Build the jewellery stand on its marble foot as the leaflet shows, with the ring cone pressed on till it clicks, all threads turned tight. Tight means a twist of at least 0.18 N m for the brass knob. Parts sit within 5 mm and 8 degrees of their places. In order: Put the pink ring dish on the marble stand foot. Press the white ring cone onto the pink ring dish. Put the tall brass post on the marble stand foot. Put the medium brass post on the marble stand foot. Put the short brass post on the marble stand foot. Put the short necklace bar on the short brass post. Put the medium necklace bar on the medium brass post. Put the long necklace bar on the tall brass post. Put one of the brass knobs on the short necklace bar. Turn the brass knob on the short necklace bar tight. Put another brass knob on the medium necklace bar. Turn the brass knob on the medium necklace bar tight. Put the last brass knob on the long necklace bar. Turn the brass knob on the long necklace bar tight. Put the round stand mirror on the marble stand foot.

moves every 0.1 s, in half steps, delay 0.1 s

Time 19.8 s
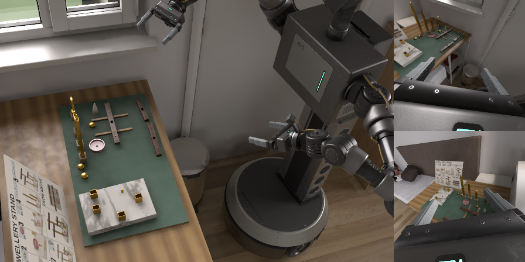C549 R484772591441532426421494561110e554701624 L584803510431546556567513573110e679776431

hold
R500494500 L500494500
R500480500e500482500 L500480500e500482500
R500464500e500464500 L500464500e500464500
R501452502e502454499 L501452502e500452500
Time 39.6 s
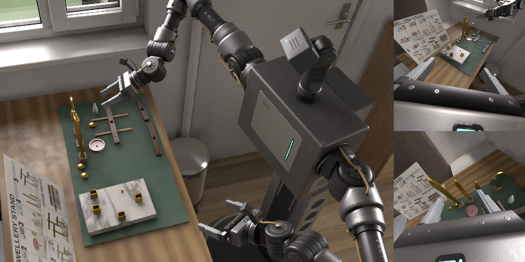C549 R445818547419550469480525595079e513744623 L540788419431546556567513573110e635761339

R501598481524470490500
R493596479524472490500
R489596479525472487500
R484596474525472487500
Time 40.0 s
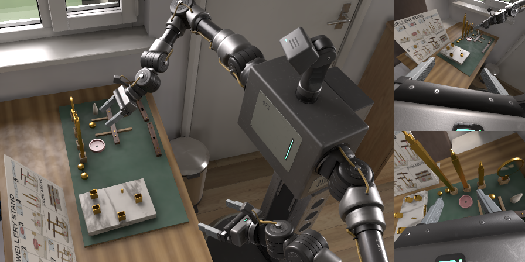C549 R445839543430561463461511592079e516769626 L540788419431546556567513573110e635761339

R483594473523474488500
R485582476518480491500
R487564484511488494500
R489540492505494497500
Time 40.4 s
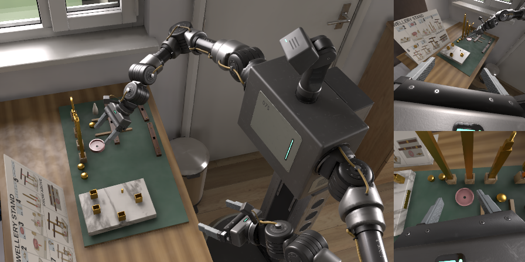C549 R441857538441572462447501585079e516794619 L540788419431546556567513573110e635761339

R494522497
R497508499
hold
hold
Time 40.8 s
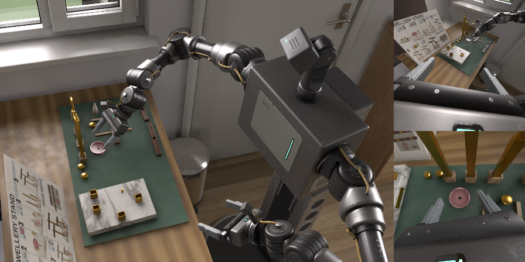C549 R440862537443573462445500584079e515799616 L540788419431546556567513573110e635761339

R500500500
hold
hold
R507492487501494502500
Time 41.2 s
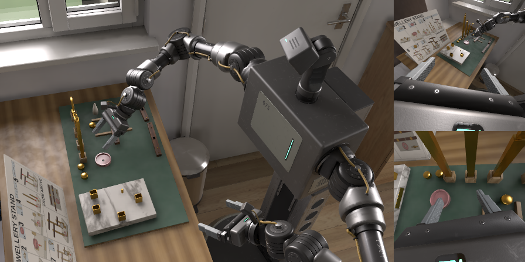C549 R440862537443573462445500584079e515799616 L540788419431546556567513573110e635761339

R517484471501486502500
R525478458500478500500
R529478451500474500500
R518494457500476500500
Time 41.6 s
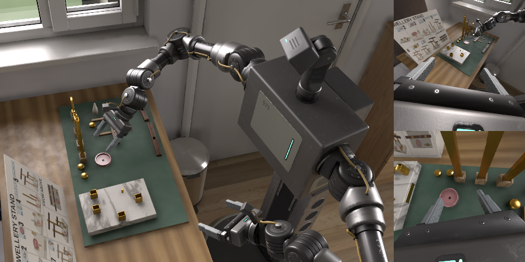C549 R444858531447572456436500577079e514799615 L540788419431546556567513573110e635761339

R507514469500482500500
R499520485500490500500
R497516495
hold
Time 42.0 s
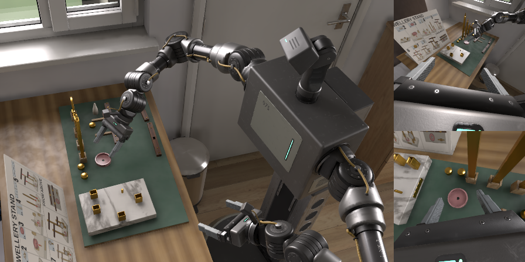C549 R445860525452573451428499570079e513801612 L540788419431546556567513573110e635761339

hold
R500500500
hold
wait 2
R508484498
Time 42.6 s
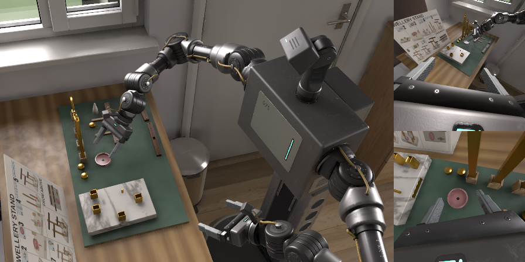C549 R445861525452572451428499569079e513802612 L540788419431546556567513573110e635761339

R513474495499500498500
R511486492
R503508489
R498516492
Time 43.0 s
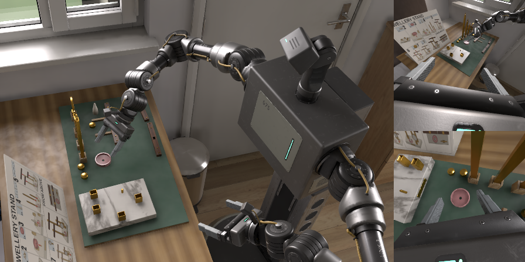C549 R447858524452573451428500570079e512801613 L540788419431546556567513573110e635761339

R495512496
R497508499
hold
R502500499
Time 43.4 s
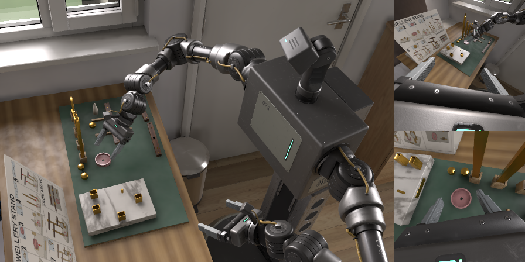C549 R446861523452573450428500570079e512803611 L540788419431546556567513573110e635761339

hold
hold
hold
R495520494
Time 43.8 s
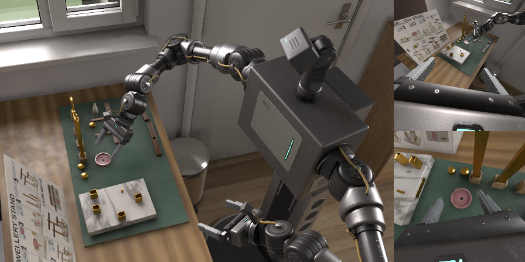C549 R447861523452573451428500570079e512803611 L540788419431546556567513573110e635761339

R490538489502500499500
R489546488
R490540489
R495526494
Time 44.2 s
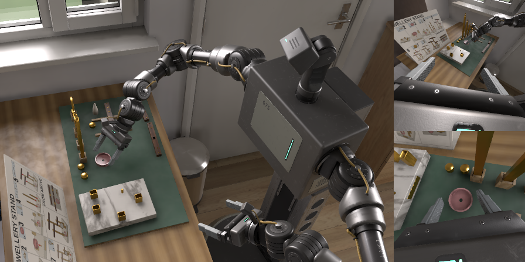C549 R445868521453573451428500569079e512808608 L540788419431546556567513573110e635761339

R498512496
hold
hold
R500498500500500500469
hold
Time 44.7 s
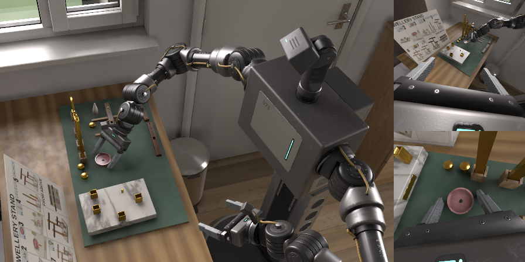C549 R444871520453573451428500569079e513810606 L540788419431546556567513573110e635761339

hold
hold
hold
hold
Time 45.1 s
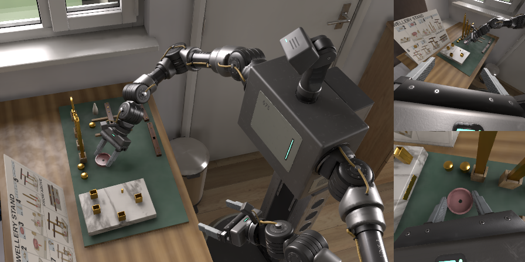C549 R444871520453573451428500569058e512810606 L540788419431546556567513573110e635761339

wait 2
R500488500
R501476497
R509466477500496500500
R520464451500492500500
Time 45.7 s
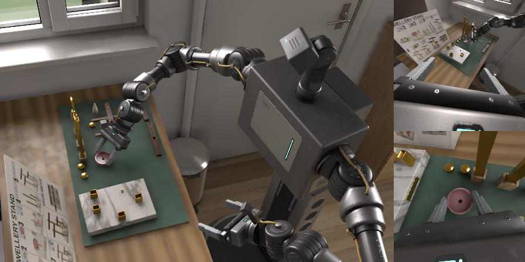C549 R444868520453573451428500569058e512809606 L540788419431546556567513573110e635761339

R532462427500486500500
R544460412500480500500
R555460406500476500500
R561466405500474500500
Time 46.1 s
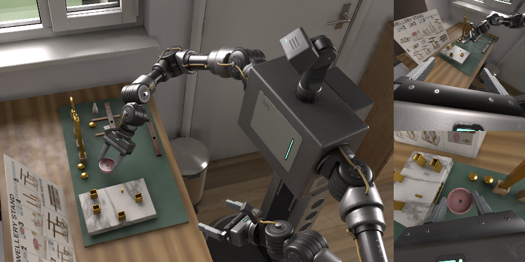C549 R452859504458573446421500561058e507810601 L540788419431546556567513573110e635761339

R561470405500474500500
R558476411502474499500
R545494431501478497500
R531512455499484498500
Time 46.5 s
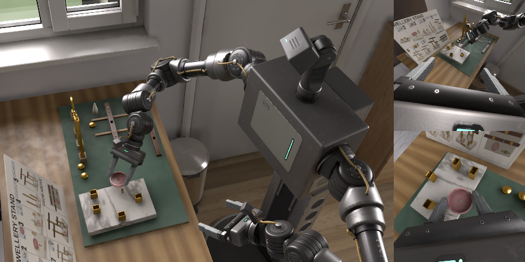C549 R464854485469573440411499545058e501813588 L540788419431546556567513573110e635761339

R516518478
R506514495
hold
hold
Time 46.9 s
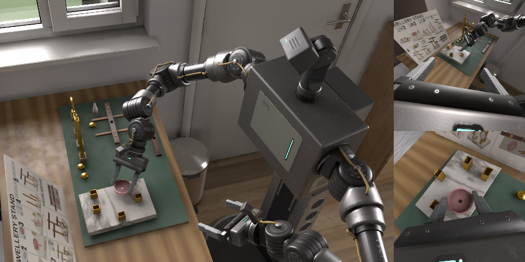C549 R467857481472573438409500541058e501816584 L540788419431546556567513573110e635761339

R498500501
hold
R500500500
hold
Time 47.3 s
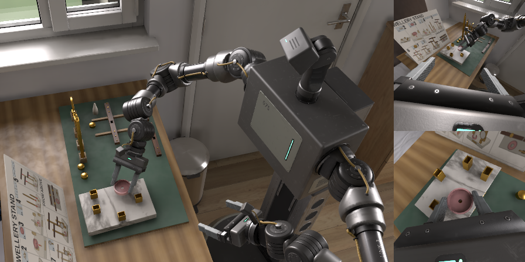C549 R467857481472573438409500541058e501817584 L540788419431546556567513573110e635761339

R500500500
R500502500
R498506501501498502500
R498508501
R500508500
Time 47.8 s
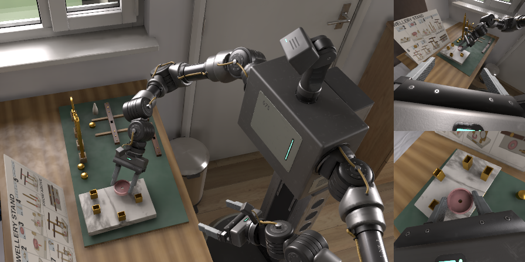C549 R467858481472573438408500540058e501817584 L540788419431546556567513573110e635761339

R500508500
R500512500
hold
hold
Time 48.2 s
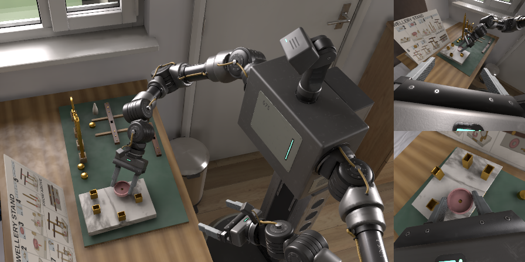C549 R467860481472573438408499540058e502818584 L540788419431546556567513573110e635761339

hold
R500512500
R500524500
R500520500
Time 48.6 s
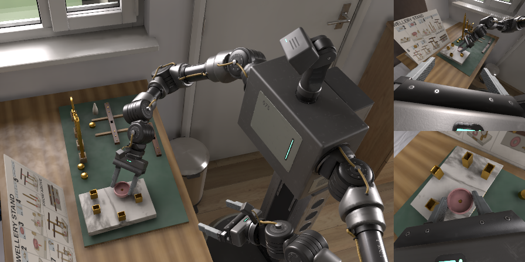C549 R467861481472573438408499540058e502818584 L540788419431546556567513573110e635761339

R500510500500500500513e508510498
hold
hold
hold
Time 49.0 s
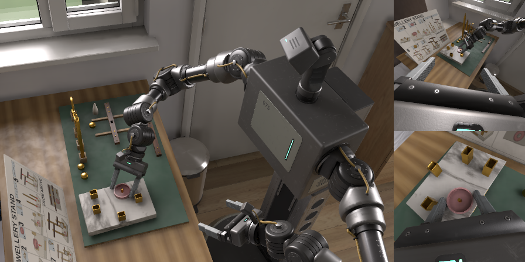C549 R467864481473574438408499540071e504820584 L540788419431546556567513573110e635761339

hold
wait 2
R502490504
R504478507
R505464513
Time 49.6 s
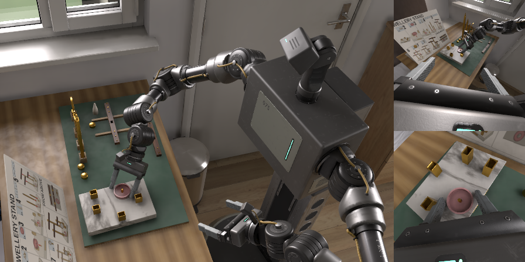C549 R467864481473574438408499540071e504820584 L540788419431546556567513573110e635761339

R506454520500502500500
R498454535500512500500
R488460551500524500500
R479472567500532500500
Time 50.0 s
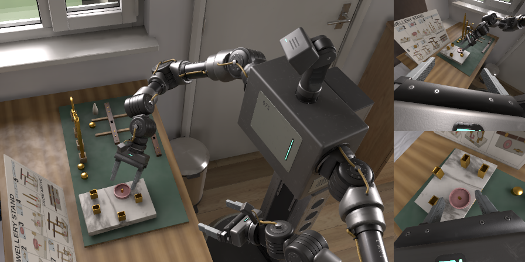C549 R467855486470573439410499543071e502815588 L540788419431546556567513573110e635761339

R469482579498536501500
R466492586498536501500
R465496588500536500500
R463496589500538500500
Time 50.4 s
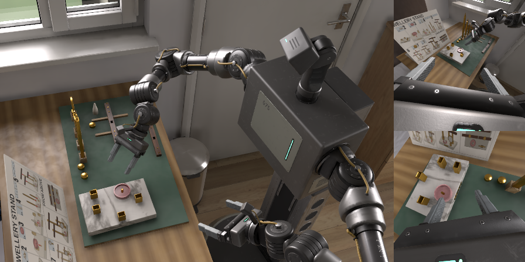C549 R462851501456573448423499564071e505809599 L540788419431546556567513573110e635761339

R463496589498538501500
R465498588499538503500
R466498590501538502470
R466498590501538502500
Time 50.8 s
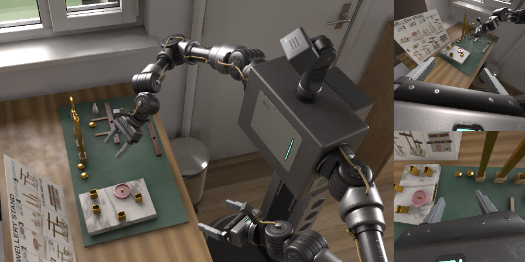C549 R454850520443572461444500583071e510801610 L540788419431546556567513573110e635761339

R464498591501538502500
R466500590498538501500
R466498590498538501500
R467498589501536502500
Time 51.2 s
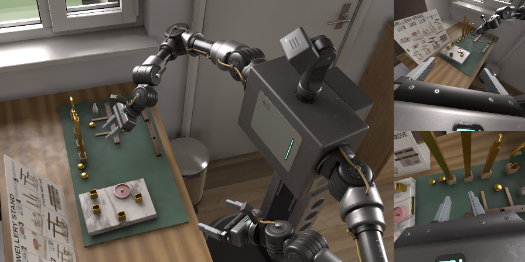C549 R446850539434572478468500595041e512793617 L540788419431546556567513573110e635761339

R467498592501536502500
R468500594501538502500
R467502596501538502500
R468510598500536500500
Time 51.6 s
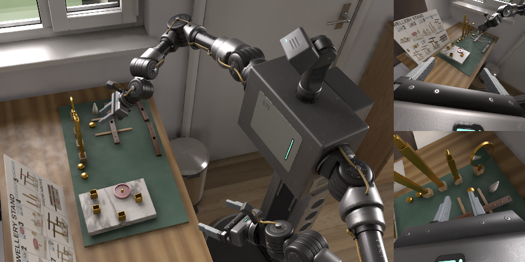C549 R439849558430571496495500600041e514786620 L540788419431546556567513573110e635761339

R468518595500532500500
R474520579501524502500
R481522559501516502500
R491516534
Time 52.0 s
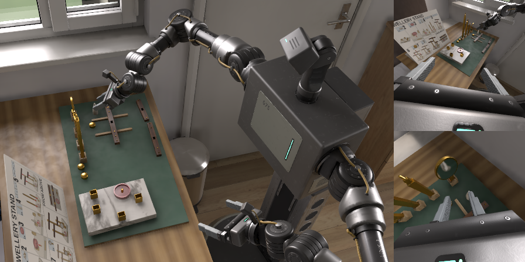C549 R432853578430571512518500598041e515783622 L540788419431546556567513573110e635761339

R498510517
hold
R500500500
R500500500
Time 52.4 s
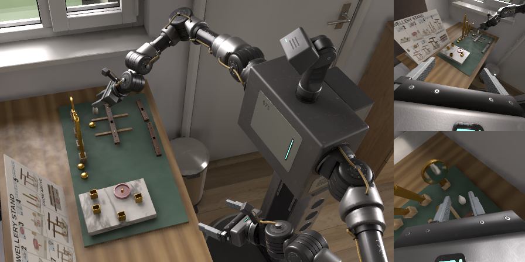C549 R431855582430570515521500598041e515782623 L540788419431546556567513573110e635761339

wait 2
R496516502
R494532501
R489544501
R488548502
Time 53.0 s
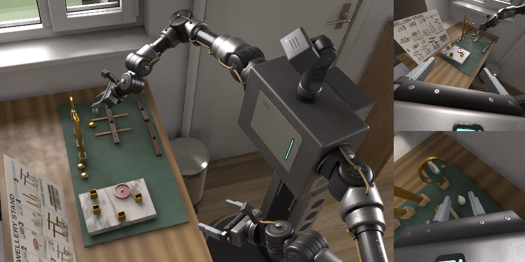C549 R430858583430570515520500598041e516784622 L540788419431546556567513573110e635761339

R490542503
R492532502500500500500
R496520500
R498508501
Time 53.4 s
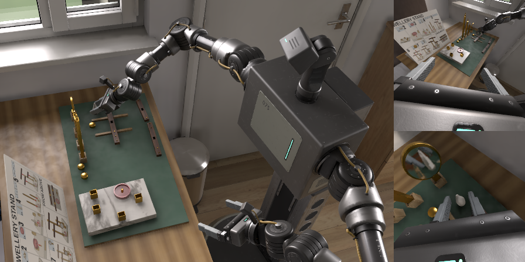C549 R428867583431571515521500598041e516792620 L540788419431546556567513573110e635761339

hold
R500500500
R500500500500500500460
hold
hold
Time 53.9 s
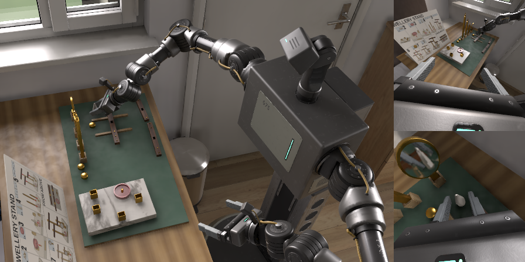C549 R428868583431571515520500598041e516793620 L540788419431546556567513573110e635761339

hold
hold
hold
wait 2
R500488500
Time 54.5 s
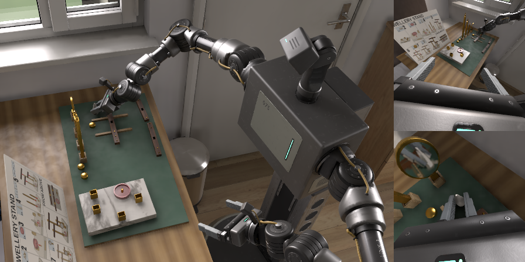C549 R428868583431571515520500598021e516793620 L540788419431546556567513573110e635761339

R502474495
R508468476500496500500e499492503
R516468449500490500500
R526470424500482500500
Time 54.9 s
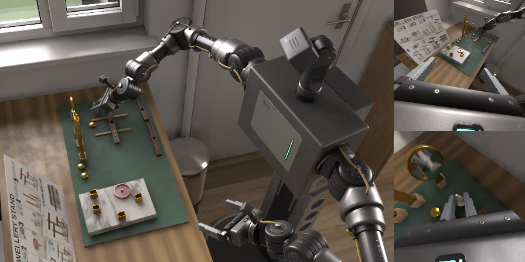C549 R428864581430570514519500598021e516791620 L540788419431546556567513573110e635761339

R531470403500476500500
R535476394499470498500
R538480390499468498500
R539486389500466500500
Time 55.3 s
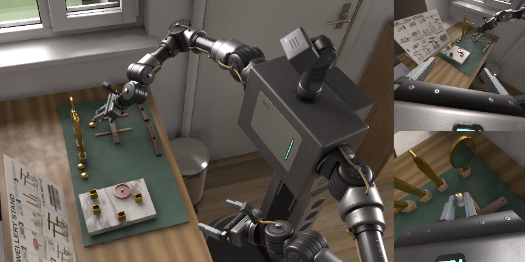C549 R435858563429571503503500600021e515793619 L540788419431546556567513573110e635761339

R540488391500464500500
R540488391500464500500
R541488388497464499500
R541488388497466499500
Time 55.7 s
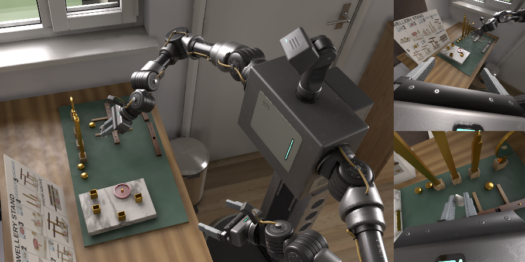C549 R443855540431571485478499598021e512799614 L540788419431546556567513573110e635761339

R540488391500466500500
R542488390500464500500
R542488390500464500500
R544488389500464500500
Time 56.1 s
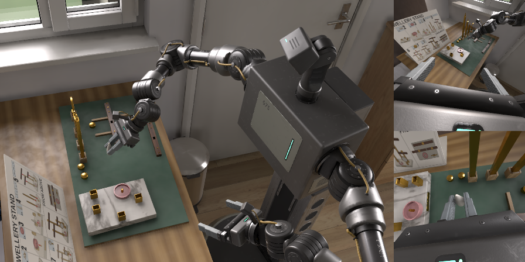C549 R452853516437571468454500589021e508807604 L540788419431546556567513573110e635761339

R543490392499466498500
R543494392499464498500
R542498399500466500500
R534508422500472500500
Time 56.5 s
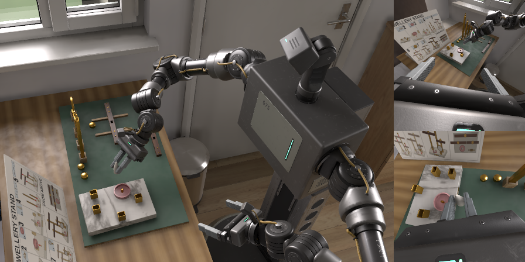C549 R461851493447571453433500574021e502814590 L540788419431546556567513573110e635761339

R522518448499480498500
R511518474497488499500
R505514493498496501500
hold
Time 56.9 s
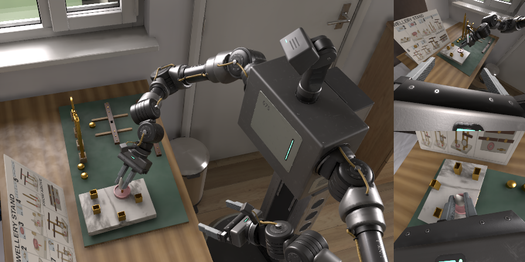C549 R466854481456571445422500563021e502819582 L540788419431546556567513573110e635761339

hold
R498500501
hold
hold
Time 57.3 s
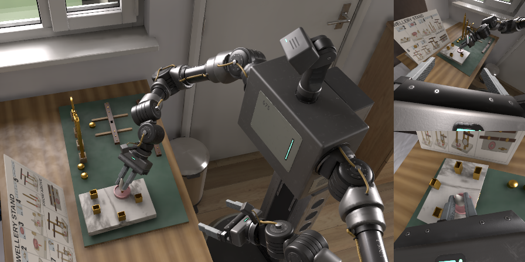C549 R467854481455570445422500563021e503819583 L540788419431546556567513573110e635761339

R500500500
hold
R500504500
R500508500
R500508500
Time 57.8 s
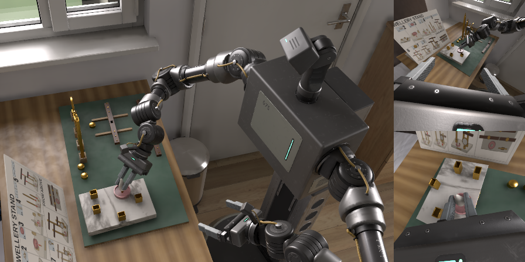C549 R466855481455570445422500563021e503820583 L540788419431546556567513573110e635761339

R500506500
R501510502
R501512502
R500508500501500502500
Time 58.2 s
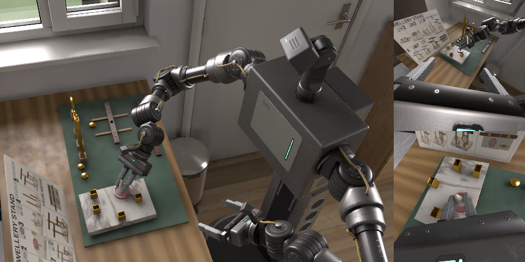C549 R466857481456570445422500563021e504821583 L540788419431546556567513573110e635761339

R500504500
hold
hold
R500506500
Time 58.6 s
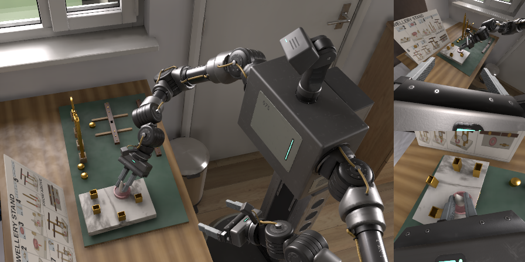C549 R466858481455570445422499563021e505821583 L540788419431546556567513573110e635761339

R500514500
R500518500
R500518500
R500520500
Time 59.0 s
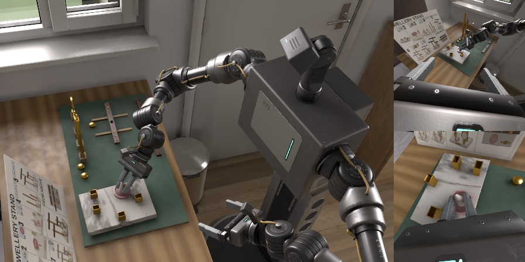C549 R466860481455570445422499563021e506822584 L540788419431546556567513573110e635761339

R498524501
R498526501
R498522501
R498516501
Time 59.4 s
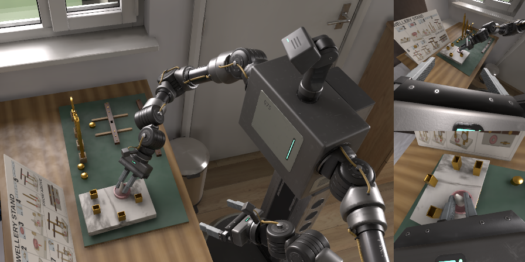C549 R467860481454569444422500563021e507823584 L541788419431546556567513573110e635761339

R498506501
R498500501
R498496501
hold
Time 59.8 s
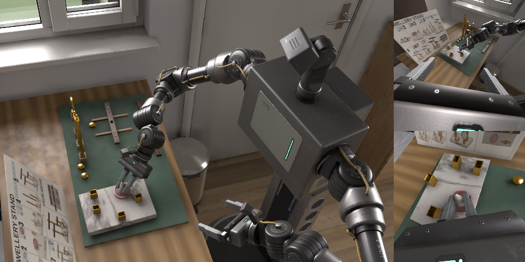C549 R467860481455570445422500563021e506823584 L540788419431546556567513573110e635761339

hold
R500498500500500500500
R500500500500500500513
hold
hold
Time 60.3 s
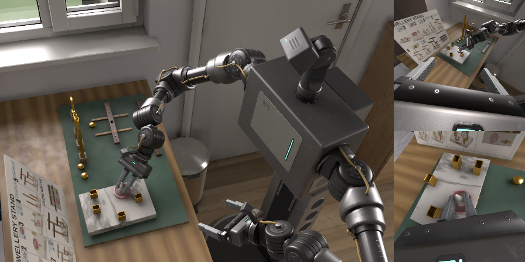C549 R467860481455570445422500563021e506822584 L540788419431546556567513573110e635760339

R500502500
hold
hold
hold
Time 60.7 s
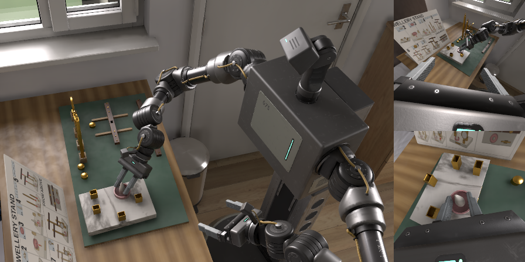C549 R466860481455570445422500563034e506822584 L540788419431546556567513573110e635761339

R502486504
R505470506
R508454511
R508442516500502500500
